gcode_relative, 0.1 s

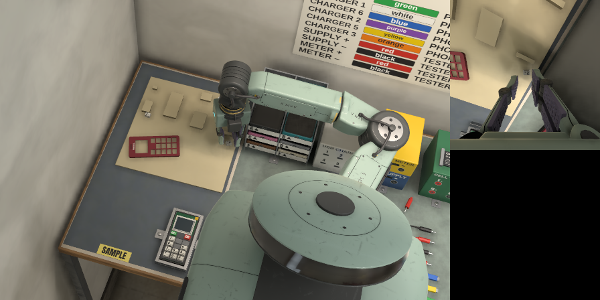R 575 240 50, 0 0 -100, 42 -91 0, 26. Base. Camera -330 93 1525, 50 9 -86, 26 -97 5

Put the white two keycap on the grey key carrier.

G91 G1 X0.0 Y0.0 Z-6.0 A0.0 B0.0 C0.5 S25.8
